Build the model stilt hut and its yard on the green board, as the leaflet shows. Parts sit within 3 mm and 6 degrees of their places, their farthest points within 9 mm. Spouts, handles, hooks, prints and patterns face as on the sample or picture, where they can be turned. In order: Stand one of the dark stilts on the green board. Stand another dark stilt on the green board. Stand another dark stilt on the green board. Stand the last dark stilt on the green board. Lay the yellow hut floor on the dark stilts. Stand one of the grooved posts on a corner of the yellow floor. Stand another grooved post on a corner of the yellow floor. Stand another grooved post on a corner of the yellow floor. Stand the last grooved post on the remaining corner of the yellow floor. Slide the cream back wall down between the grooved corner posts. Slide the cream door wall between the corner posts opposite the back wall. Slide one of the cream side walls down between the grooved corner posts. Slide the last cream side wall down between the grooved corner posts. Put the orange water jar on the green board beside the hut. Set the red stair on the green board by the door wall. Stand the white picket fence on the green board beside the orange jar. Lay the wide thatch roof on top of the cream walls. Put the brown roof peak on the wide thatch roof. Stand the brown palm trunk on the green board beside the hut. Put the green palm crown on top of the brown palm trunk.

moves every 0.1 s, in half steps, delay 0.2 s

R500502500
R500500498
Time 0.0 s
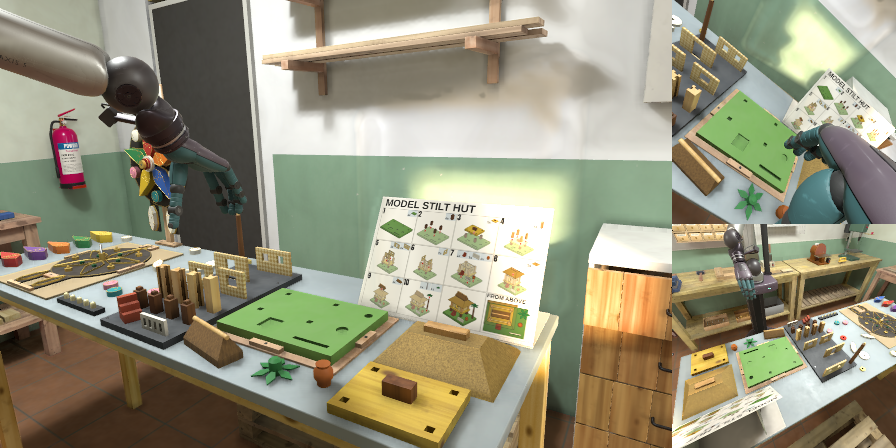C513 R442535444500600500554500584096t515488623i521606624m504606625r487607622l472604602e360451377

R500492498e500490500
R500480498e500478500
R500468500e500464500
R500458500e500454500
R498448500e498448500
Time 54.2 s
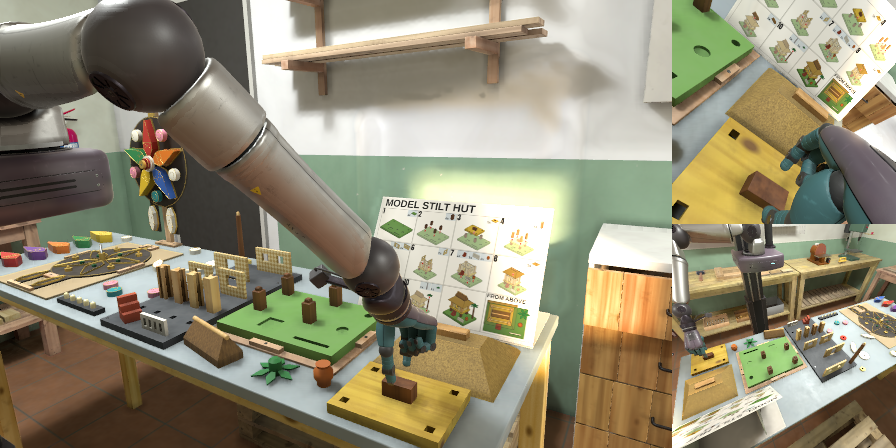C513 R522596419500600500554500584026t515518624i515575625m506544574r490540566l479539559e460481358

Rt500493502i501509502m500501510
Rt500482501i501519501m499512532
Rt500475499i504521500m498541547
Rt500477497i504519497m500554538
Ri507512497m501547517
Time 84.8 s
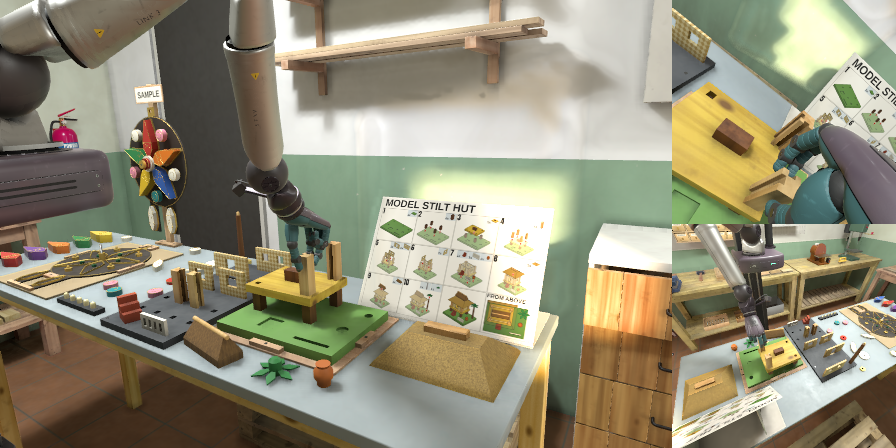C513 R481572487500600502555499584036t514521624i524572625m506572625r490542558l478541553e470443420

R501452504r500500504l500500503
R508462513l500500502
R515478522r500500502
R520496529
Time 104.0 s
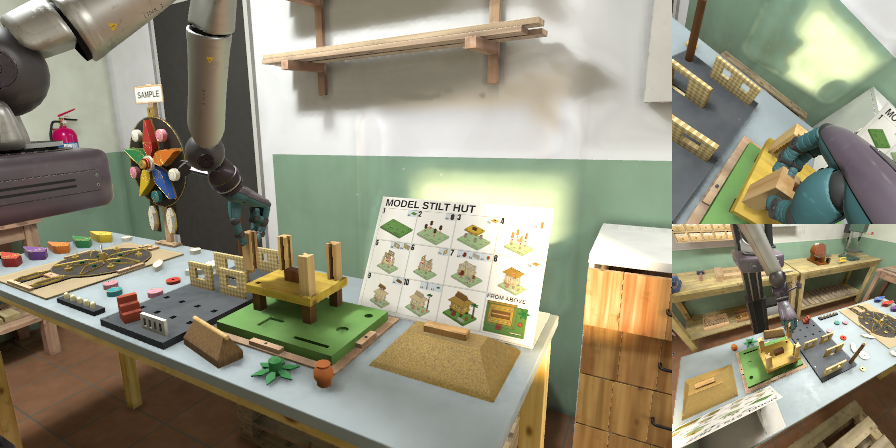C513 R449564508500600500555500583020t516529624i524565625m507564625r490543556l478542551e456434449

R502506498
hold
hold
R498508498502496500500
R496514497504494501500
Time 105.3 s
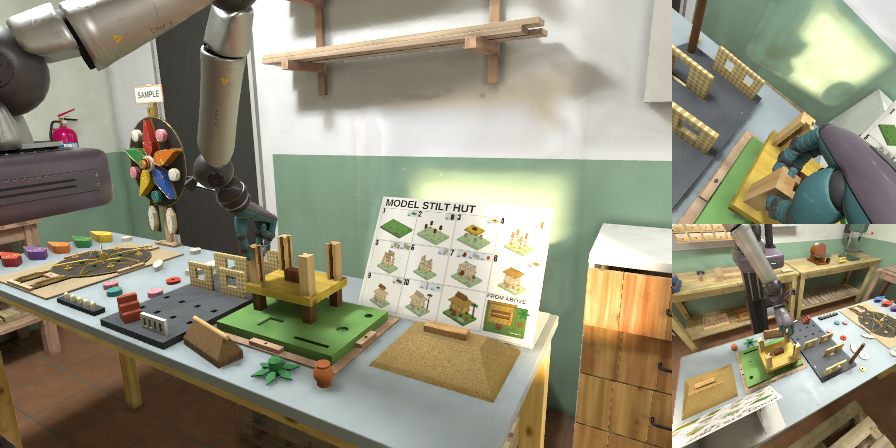C513 R451572507499600502552499585020t516529624i523565625m507564625r490543556l478542551e462443446

Rt500510497i500495498m499494498
R500502498t500504499i500498499m500498499
Rt500499500i500501500m500501500
Rt500497500i500504500m500503500
Rt500495500i500505500m500505500
R498498500t500491500i500509500m500510500r500498504l500498504
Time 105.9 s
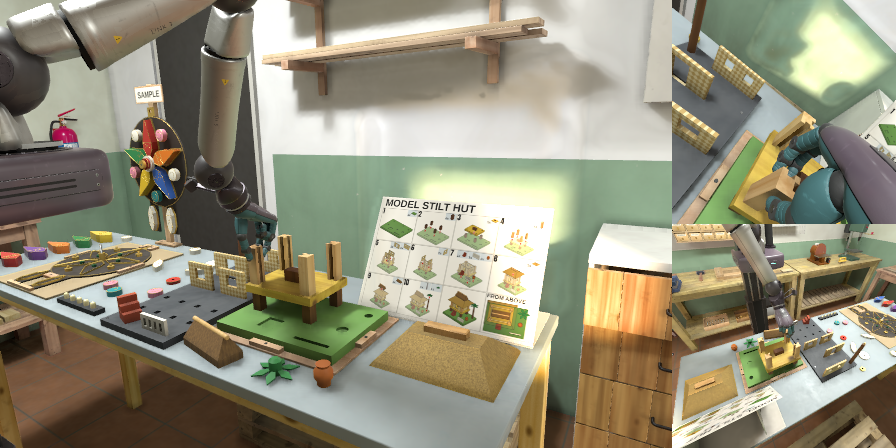C513 R451572507499600502552499585022t515528624i524565625m507565625r490543556l478542551e462443447

R498484500t500493500i500506500m500507500r500499504l500499503
R498468500t500496500r500498507l501498506
R500454500l500500503
R502452502r500500503l500500503e478452487
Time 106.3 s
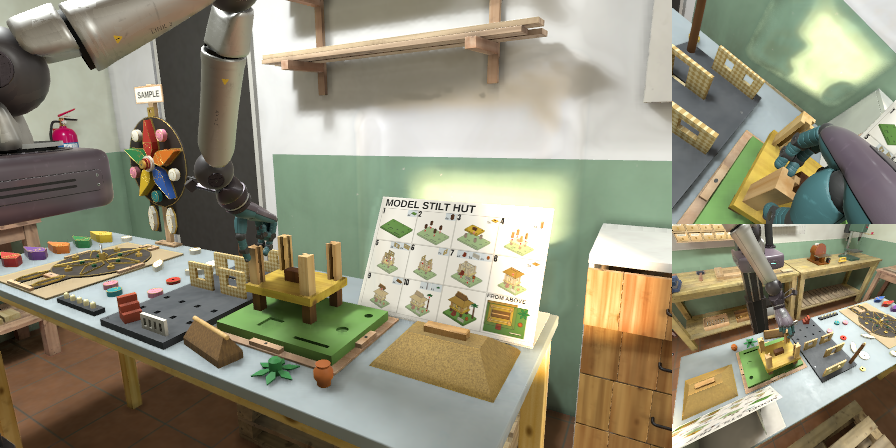C513 R451571507499600502553499585040t515520624i524574625m507574625r490542559l478541554e461441446

R508462513r500500502l500500502
R515476524r500500502
R518494531
R516508529r500500502l501500501
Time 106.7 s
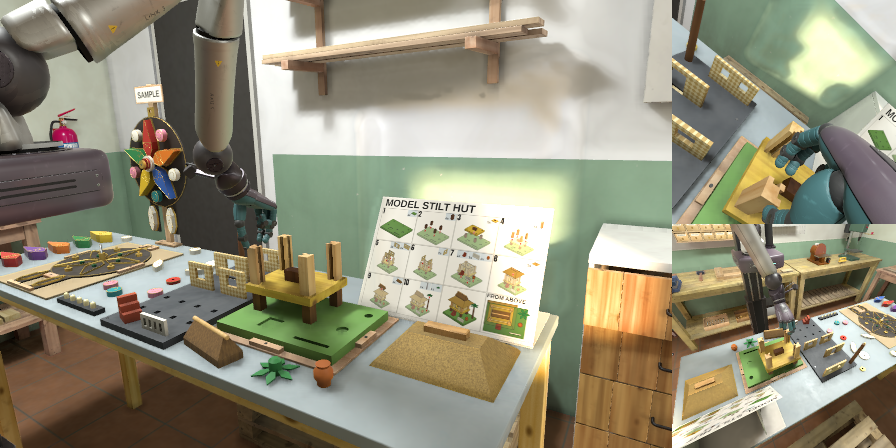C513 R452563508499600502553499585040t515519624i524574625m507574625r490541564l478540558e458434445

R512520518
R507526509l500499501
R502528502l500499501
R500528498
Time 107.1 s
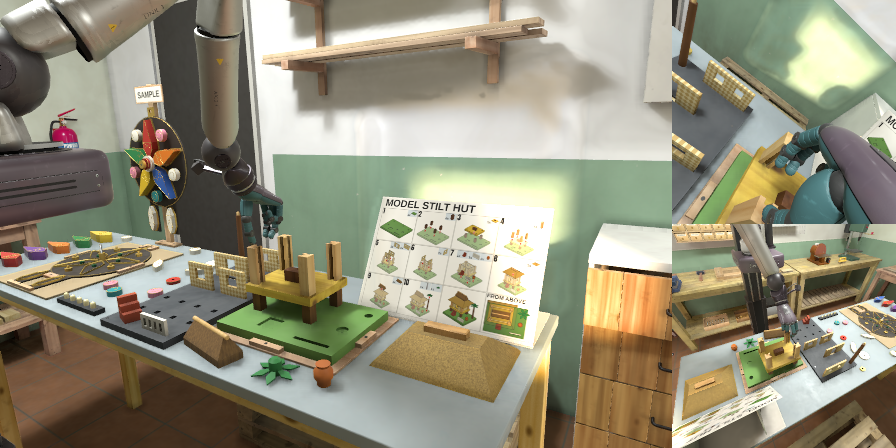C513 R454564513499600502553499585040t515519624i524574625m507574625r490541566l479540559e457435447

Ri500500501
Rt500501501
R500518498
R500506498
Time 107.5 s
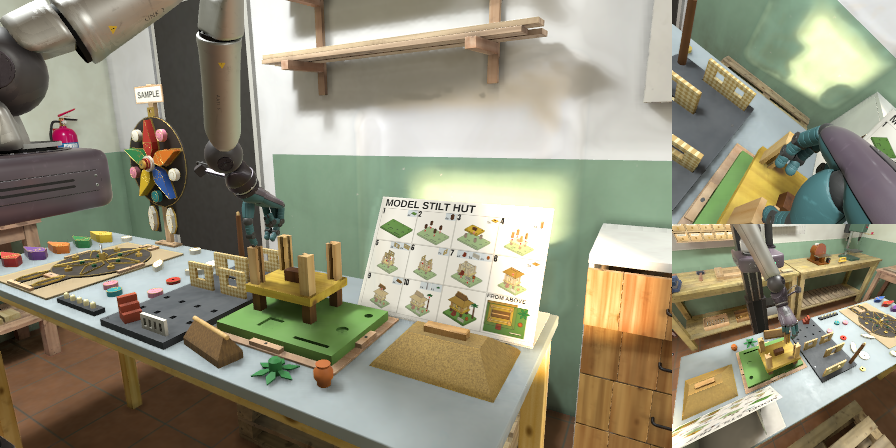C513 R455565513499600501553500585041t515519623i524574625m507574625r490541566l479539560e457436449

R500496498
R500488498t500502501
R498486498
R498490498t500501500
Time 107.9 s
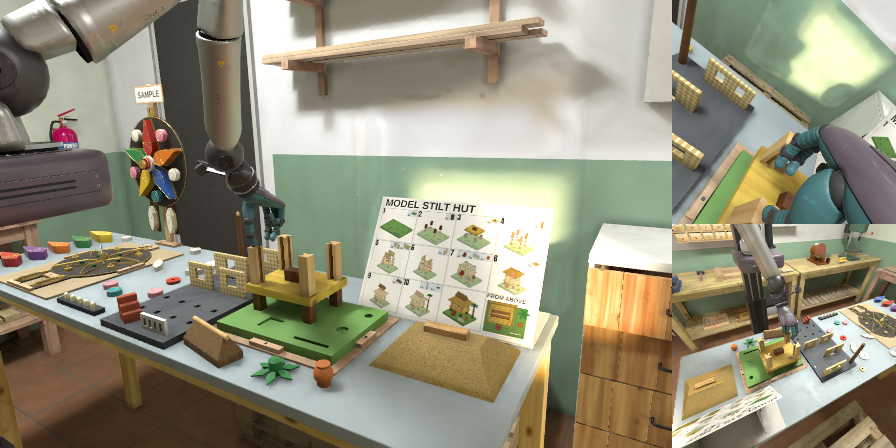C513 R455565513498600501553500585040t515519624i524574626m507574625r490541566l479539560e457435449

Rt500499500
hold
hold
R498486512t500506500i500494500m500495500
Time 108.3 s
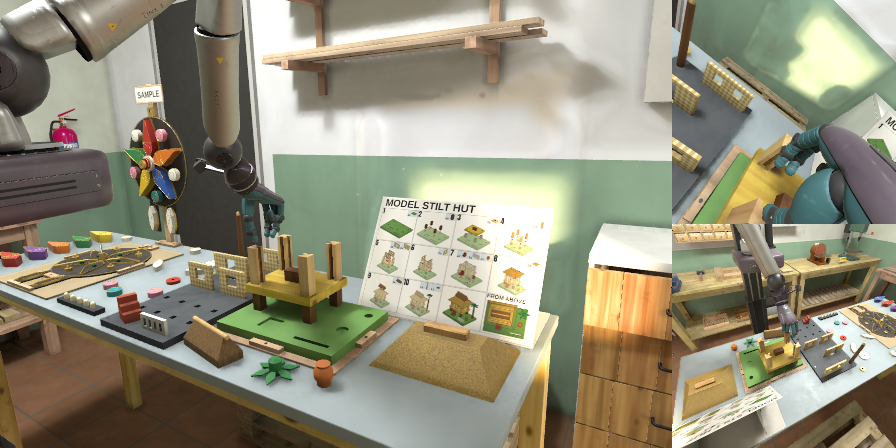C513 R455563513499600502553499585040t515520625i524574626m507574625r490541566l479539560e456434448

R498474528e476478515
R495476562t500506500i500494500m500495500e462482543
R493492592498502500500t500504499i500497499e451498572
R490514614t501513497i499493498m500494498r500500498l500501498e446520593
R489530622t500501500i500499500m500498500r500499500l501500500e441536603
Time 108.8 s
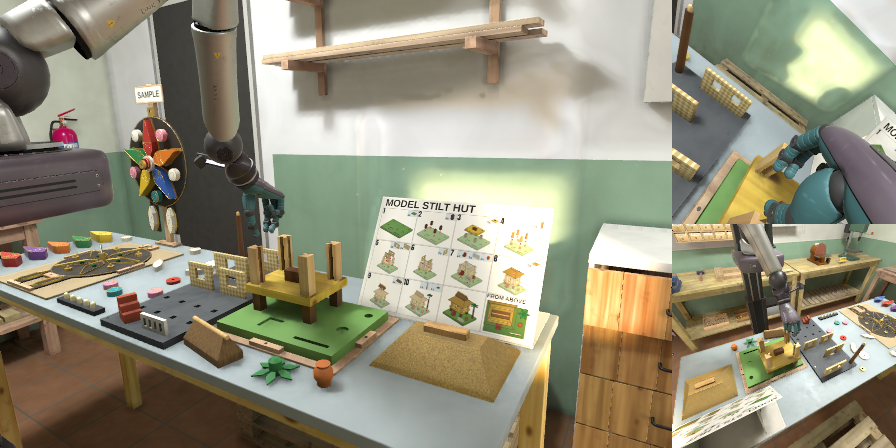C513 R454559519499600502553499585028t515526625i524568626m507569625r490541566l479539560e451432453

R489540620e439550602
R491544620500502498500t499494501r500500501l500500501e431556601
R491548618e423564600
R492552616498502498500i500501500e409570600
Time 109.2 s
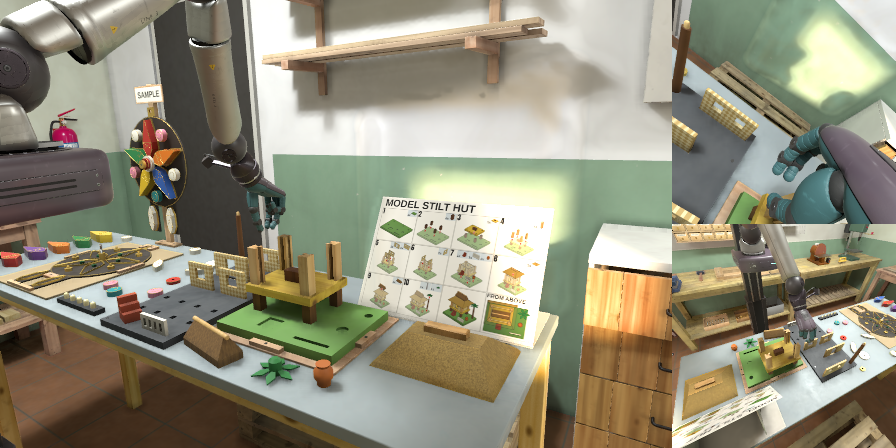C513 R453563537499600501553500585021t515530624i524565625m507566625r490540566l479539559e444436466

R492552614500502498500e417580587
R490552614e453594564
R490556612
R493560606500502500500
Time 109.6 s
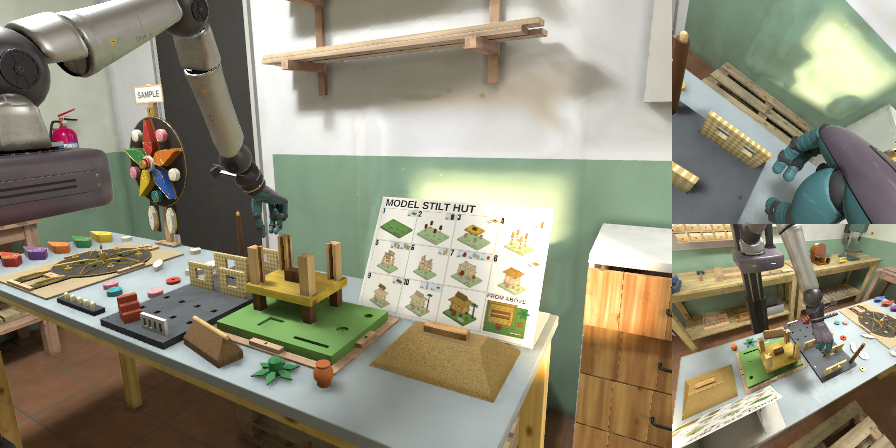C513 R452572557500600500554500584025t515527624i524567626m507566625r490540566l478539560e429447483

R496558582
R500552557
R500534528500502500500
R501518510
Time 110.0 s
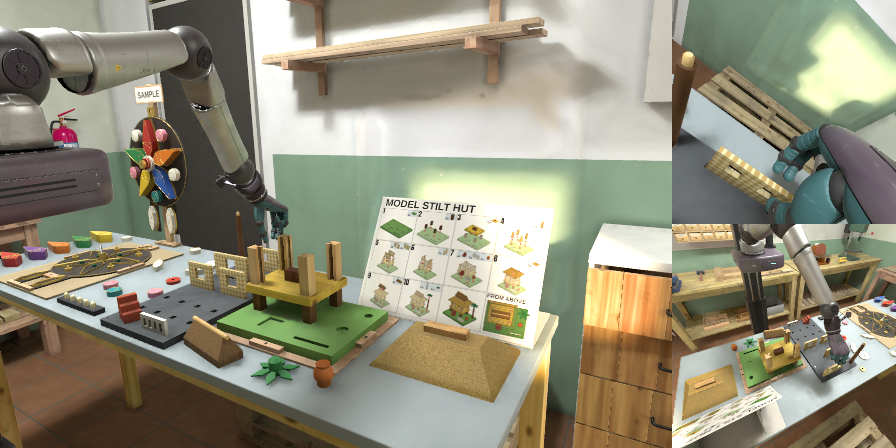C513 R450582577500600500554500584025t515527624i524567626m507566625r490540566l478539560e430471489

hold
hold
hold
hold
